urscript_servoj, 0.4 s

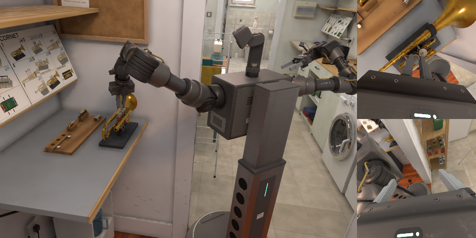R joints 88 124 -42 125 -61 77 -92, 194 -430 301, 32 81 -49, 87 -46 -18, 110. L joints 25 124 -16 123 -68 25 -59, 325 560 176, 26 1 -96, 3 -100 0, 16. Torso joints 715. Base. Camera -888 944 699, 78 -46 -43, -49 -87 5
servoj([1.5310, 2.1615, -0.7340, 2.1781, -1.0607, 1.3444, -1.6106]) # right
rq_move(0) # right
servoj([0.4450, 2.1575, -0.2832, 2.1406, -1.1894, 0.4330, -1.0241]) # left
rq_move(218) # left
set_torso([0.715])
set_base([0.000, 0.000, 0.0000])

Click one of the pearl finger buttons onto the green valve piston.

servoj([1.5339, 2.1535, -0.7264, 2.1806, -1.0572, 1.3409, -1.5935]) # right
servoj([0.4375, 2.1478, -0.2902, 2.1365, -1.1875, 0.4282, -1.0289]) # left
rq_move(254) # left
set_torso([0.714])
set_base([0.000, 0.000, 0.0001])
